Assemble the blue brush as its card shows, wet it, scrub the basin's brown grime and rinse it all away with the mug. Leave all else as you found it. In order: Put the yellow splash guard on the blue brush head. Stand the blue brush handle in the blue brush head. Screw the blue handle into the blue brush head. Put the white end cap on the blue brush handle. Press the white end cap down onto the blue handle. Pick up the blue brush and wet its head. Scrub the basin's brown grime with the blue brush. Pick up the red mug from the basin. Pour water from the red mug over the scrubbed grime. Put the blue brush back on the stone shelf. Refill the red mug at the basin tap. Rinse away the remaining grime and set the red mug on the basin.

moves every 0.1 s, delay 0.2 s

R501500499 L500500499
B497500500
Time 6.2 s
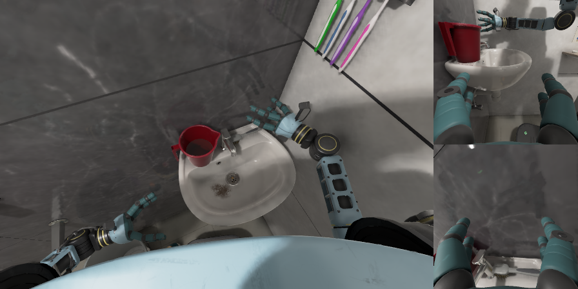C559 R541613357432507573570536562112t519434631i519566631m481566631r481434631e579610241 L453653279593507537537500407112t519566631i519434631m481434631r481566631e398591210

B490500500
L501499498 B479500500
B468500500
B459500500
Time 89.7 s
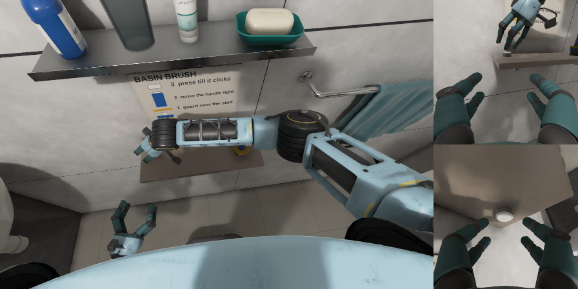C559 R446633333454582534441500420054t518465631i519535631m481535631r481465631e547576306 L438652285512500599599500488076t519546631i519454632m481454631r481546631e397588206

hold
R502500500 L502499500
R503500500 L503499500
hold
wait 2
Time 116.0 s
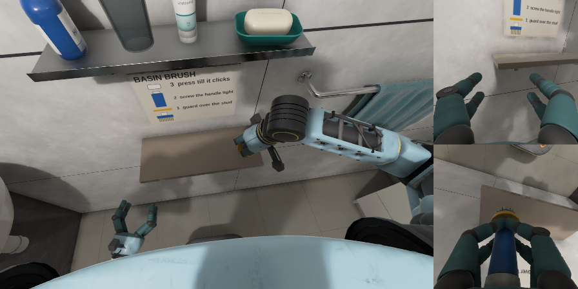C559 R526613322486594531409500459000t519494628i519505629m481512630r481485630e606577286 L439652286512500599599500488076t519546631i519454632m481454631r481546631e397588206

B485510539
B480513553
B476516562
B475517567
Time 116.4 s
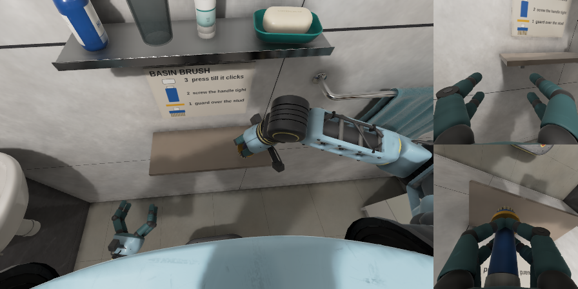C559 R526613321485594531409499459000t519494628i519505629m481512630r481485630e608576283 L438652285512500599599500488076t519546631i519454632m481454631r481546631e397588208

B475516566
B477515561
R503500500500500500500 B481513551
B487509537
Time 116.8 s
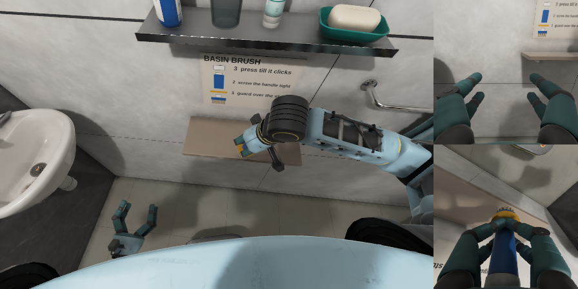C559 R526612322486594532409500459000t519494628i519505629m481512630r481485630e609577285 L439652286513500599599500487076t519546631i519454632m481454631r481546631e399588210

B493505520
B499502508
B504503509
R501500502 B508506518
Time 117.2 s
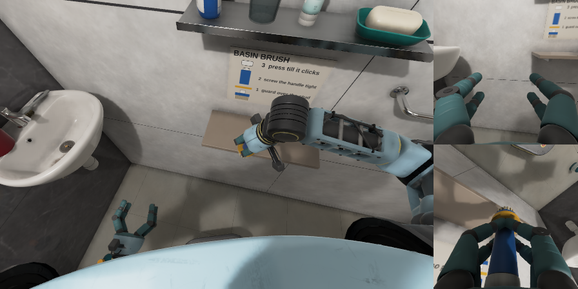C559 R527612322486594532409500459000t519494628i519505629m481512630r481485630e607577287 L439652286513500599599500487076t519546631i519454632m481454631r481546631e398588208

B512511529
B515514539
B518518548
B521521556
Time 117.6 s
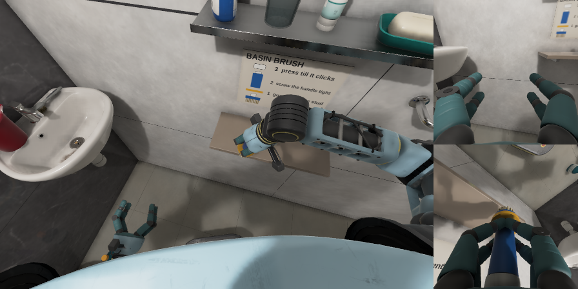C559 R526612322485594532409500459000t519494628i519505629m481512630r481485630e607577284 L438652286512500599599500488076t519546631i519454632m481454631r481546631e397588207

B524523563
B526525569
B528528574
B529529577
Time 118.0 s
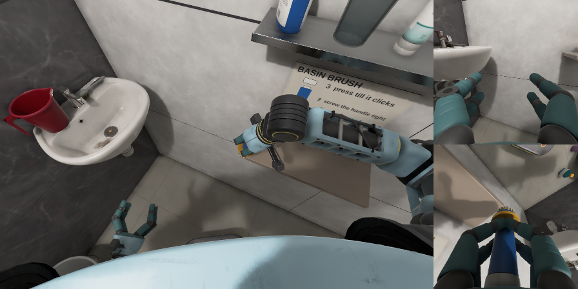C559 R526612322486594531409500459000t519494628i519505629m481512630r481485630e609577282 L439652286512500599599500488076t519546631i519454632m481454631r481546631e398588208

B529530579
B529530580
B529530580
B529529578
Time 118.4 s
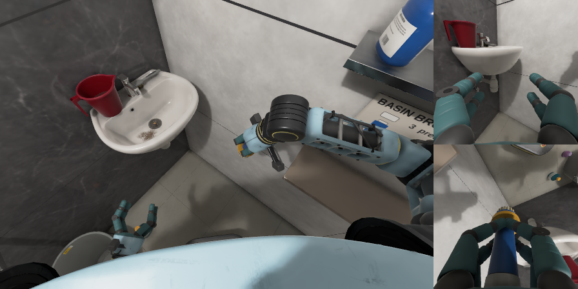C559 R526613322486594531409500459000t519494628i519505629m481512630r481485630e610577281 L439652285512500599599500488076t519546631i519454632m481454631r481546631e398588208

B528527574
B526525569
B524524563
B521521557
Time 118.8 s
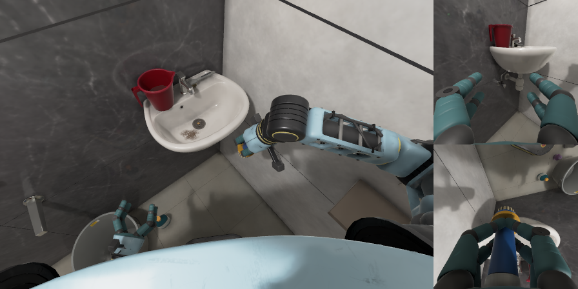C559 R526612322486594531409500459000t519494628i519505629m481512630r481485630e610577281 L439652285512500599599500488076t519546631i519454632m481454631r481546631e399588207

B518518549
B515514540
B512511531
B508507521
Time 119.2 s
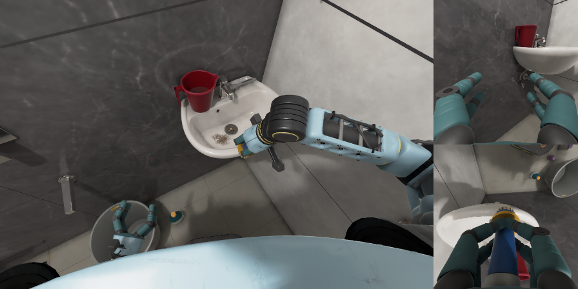C559 R526612321486594531409500459000t519494628i519505629m481512630r481485630e609577283 L439652285513500599599500487076t519546631i519454632m481454631r481546631e399588207

B504504510
hold
hold
hold
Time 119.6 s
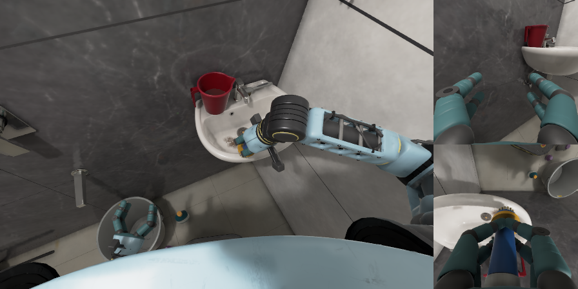C559 R526612321486594531409500459000t519494628i519505629m481512630r481485630e607577285 L439652285513500599599500487076t519546631i519454632m481454631r481546631e398588206

hold
hold
hold
hold
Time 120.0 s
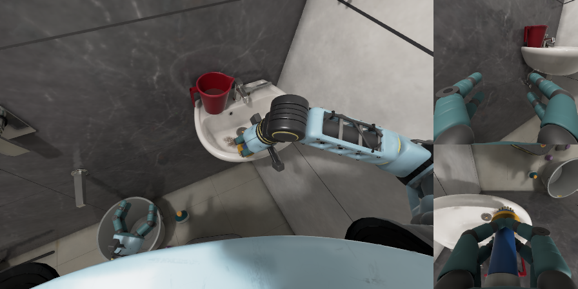C559 R526612322486594531409500459000t519494628i519505629m481512630r481485630e606577286 L439652286512500599599500488076t519546631i519454632m481454631r481546631e397588206

hold
R498494505 L501494509500497505500t500493500i500506500m500506500r500493500
R495487512 L501487521500493511500t500489500i500510500m500511500r500488500
R491479521 L501480538499490519500t500489500i500510500m500511500r500488500
R488472528 L501477552497489524500t500489500i500511500m500511500r500488500
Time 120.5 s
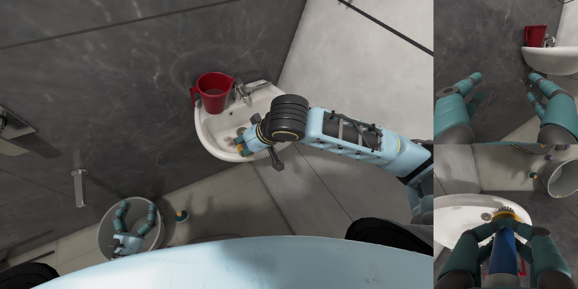C559 R526612322486594531409500459000t519494628i519505629m481512630r481485630e606577286 L439651286512500599599501488074t519544631i519455632m481455631r481545631e397588206

R486467534 L503479563493493526500t500495500i500509500m500505500r500495500
R484464537 L507484569490498525500t500496500i500505500m500505500r500495500
R484464538 L512490571488507520500t500497499i500504499m500504499r500496499e511520522
R483464538501501500500 L517495572488514515500t500489498i500514497m500515497r500485497e507520532
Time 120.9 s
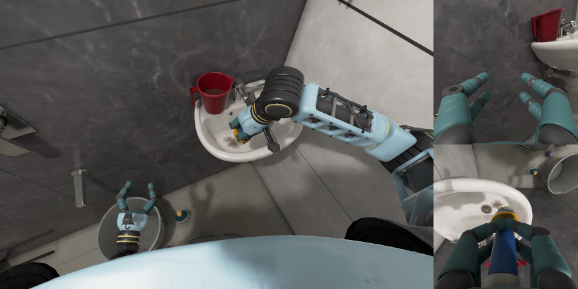C559 R522603331486594531409500459000t519494628i519505629m481512630r481485630e600575294 L439645303499505600596527500048t519531631i519467632m481467631r481532631e401591206

R483466539 L521497571490521508500t500496499i500507498m500507499r500494499e502517543
R482470541500501500500 L525497570491525502500t500502501i500498501m500499501r500502501e499513552
R482477540 L526493564493527496500i500494501m500494501e503512551
R483484539499500500500 L525490558494527492500e531523539
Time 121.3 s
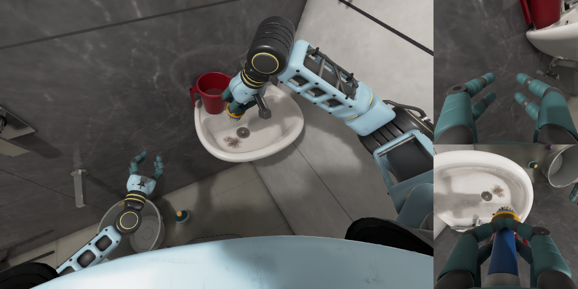C559 R516591345486594531409500459000t519494628i519505629m481512630r481485630e589571303 L444643328509519598588545484031t519524630i519477630m481477630r481522630e405598215

R484490539499500499500 L524486553494528487500e542525539
R483495543499500499500 L525478550493531481500e536517554
R481500546499501499500 L525466546493533476500r500501500e519502570
R480504548498501499500 L522456540493533474500e509490575
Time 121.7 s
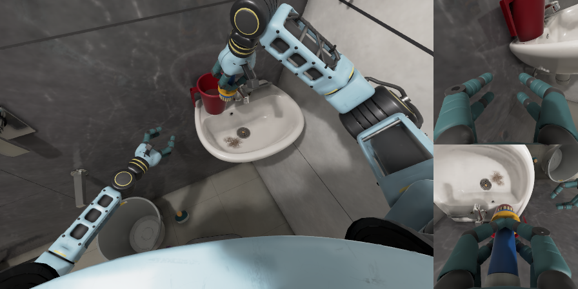C559 R510585359487595529409500459000t519494628i519505629m481512630r481485630e578565309 L454641350540523588581536453041t519529631i519471631m481471631r481528631e413606230

R481505543 L517453530494529475500e505483569
R486504534500500499500 L511456519495524480500
R492502522 L507466510497517486500
R497500510501500500500 L504480503498509493500
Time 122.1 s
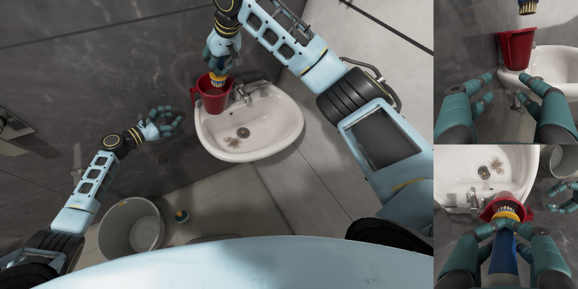C559 R503586376488596525408499460000t519494628i519505629m481512630r481485630e564558313 L463628363576512564564510423042t519529631i519471631m481471631r481529631e418605252

hold
hold
hold
hold
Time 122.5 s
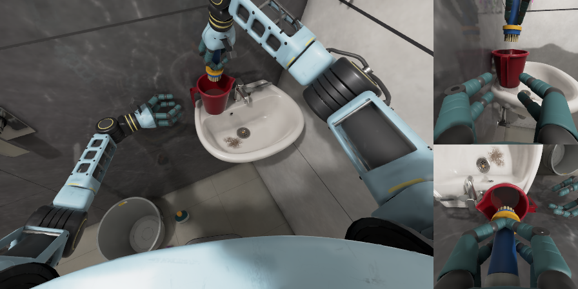C559 R501586382489596525408500460000t519494628i519505629m481512630r481485630e558555314 L465619366585504552552500415042t519529631i519471631m481471631r481529631e418601262

R498509505498500499500
R496518510497500498500
R496529511497500498500
R497537508498500499500
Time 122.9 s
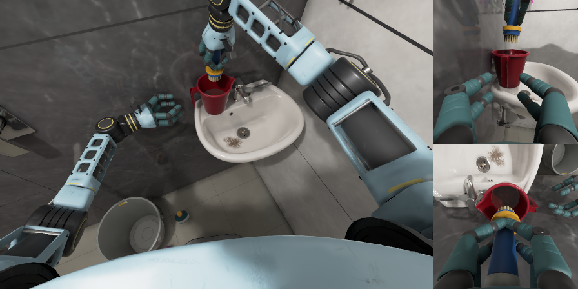C559 R501587382489596525408500460000t519494628i519505629m481512630r481485630e557555314 L465619366585504552552500415042t519529631i519471631m481471631r481529631e418601262

R499543504
R501545501
R502542499
R502536498
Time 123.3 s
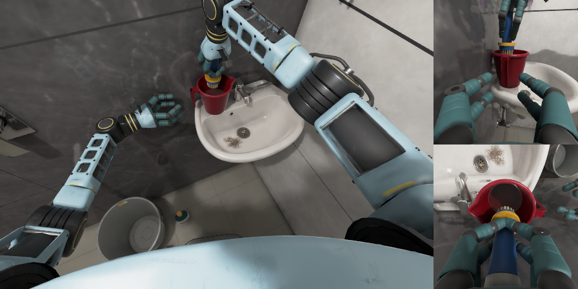C559 R499599386491597521408500460000t519494628i519505629m481512630r481485630e550556313 L465619366585504552552500415042t519529631i519471631m481471631r481529631e419601262

R501523498
hold
hold
hold
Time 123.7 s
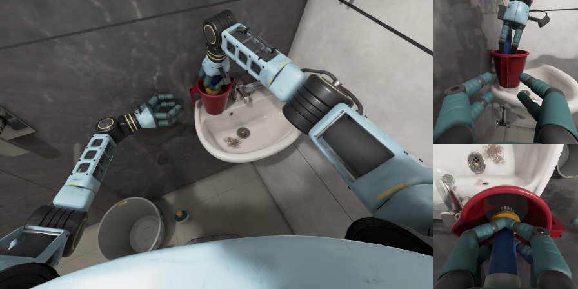C559 R499612386491597522408500460000t519494628i519505629m481512630r481485630e549561311 L465619366585504552552500415042t519529631i519471631m481471631r481529631e418601262

hold
hold
hold
R502498497
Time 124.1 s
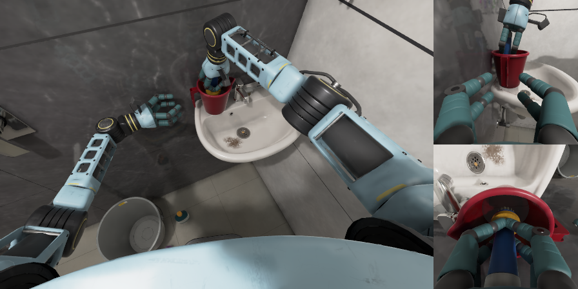C559 R499613386491597522408500460000t519494628i519505629m481512630r481485630e549562311 L465619366585504552552500415042t519529631i519471631m481471631r481529631e418601262

hold
R502498497
hold
hold
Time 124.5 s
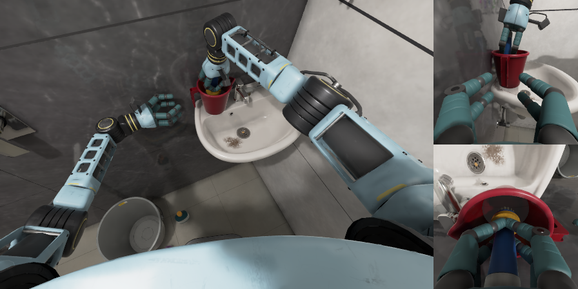C559 R500613386491597522408500460000t519494628i519505629m481512630r481485630e550562311 L465619366585504552552500415042t519529631i519471631m481471631r481529631e419601262

hold
R501488498
R501475498
R501460498
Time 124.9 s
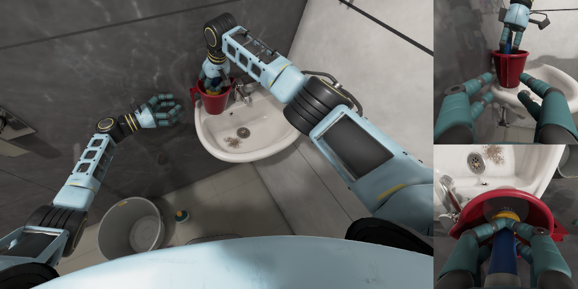C559 R500613386491597522408500460000t519494628i519505629m481512630r481485630e550562311 L465619366585504552552500415042t519529631i519471631m481471631r481529631e418601262

R501451497
R502445496500501500500
R505446493
R515457480501502501500e527493504
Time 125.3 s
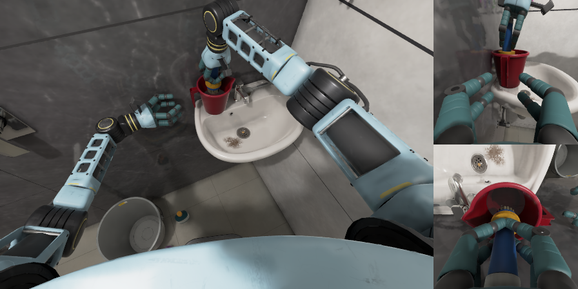C559 R499602386490597522408500460000t519494628i519505629m481512630r481485630e551558312 L465619366585504552552500415042t519529631i519471631m481471631r481529631e418601262

R528471465503503501500
R540486451504504502500
R547498444504504502500
R547513443503504501500
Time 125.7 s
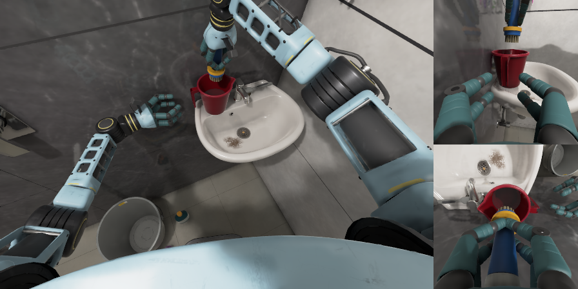C559 R504586380490597524407500462000t519494628i519505629m481512630r481485630e560555314 L465619366585504552552500415042t519529631i519471631m481471631r481529631e419601262

R541527448502504501500
R528546464
R515562481499502500500
R506573494498501499500
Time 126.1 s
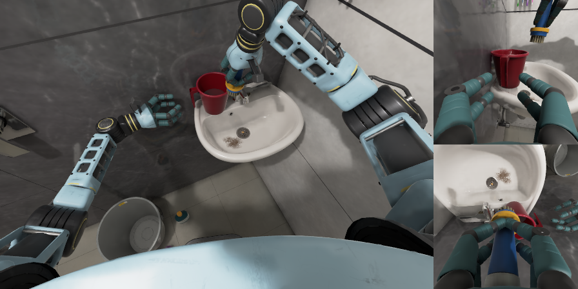C559 R518588362490595530406500467000t519494628i519505629m481512630r481485630e583566307 L464619366585504552552500415042t519529631i519471631m481471631r481529631e418601262

R501575500
R500575501498500499500 L500499499
R499573501498500500500
R500567501497500500500
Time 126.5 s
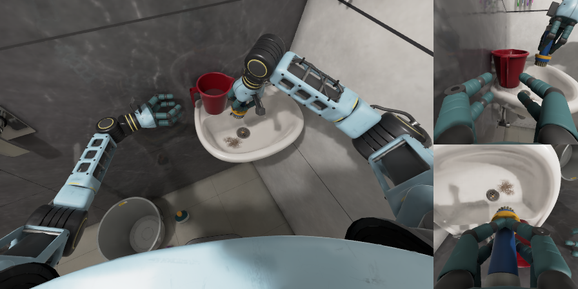C559 R522612358490595529405500468000t519494628i519505629m481512630r481485630e589576300 L464619366585504552552500415042t519529631i519471631m481471631r481529631e418601262

R501561502496500501500
R501555503495499502500
R502551504494500502500
R501544503494500502500
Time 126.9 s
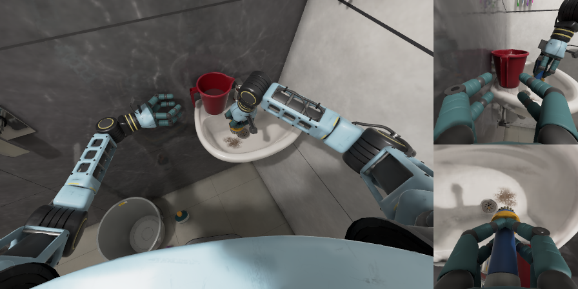C559 R522636360490596525405499469000t519494628i519505629m481512630r481485630e586583296 L464619366585504552552500415042t519529631i519471631m481471631r481529631e418601262

R501536502495500502500
R501522501497500501500
R501510500
hold
